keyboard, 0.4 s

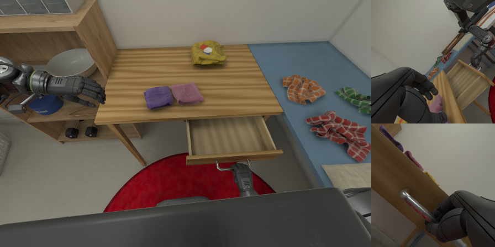R 211 642 174, -5 76 65, -5 -65 75, 0, tips 13 40 102, 18 46 105, 3 40 103, -10 44 102, -23 53 92. L -283 350 302, 42 90 13, -90 43 -4, 31, tips 13 -18 104, 18 -61 105, 3 -61 105, -11 -61 102, -23 -63 91. Base. Head -6 57. Camera 1332, 0 84 54, 100 0 0

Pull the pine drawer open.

R> d1 s8 L> x1
